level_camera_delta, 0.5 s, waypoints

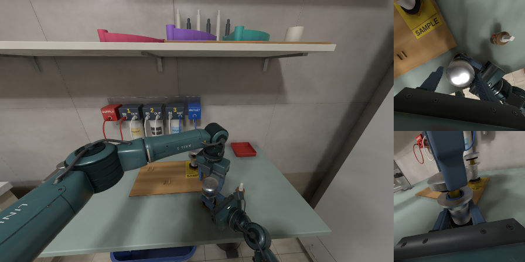R 49 478 363, -60 18 78, 79 0 61, 40. L 50 399 360, -3 100 2, 82 4 -58, 73. Base. Camera 520, 0 45 89, 100 0 0

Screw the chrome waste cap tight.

R501502500499500500490 L500501500504396498487 B499500500
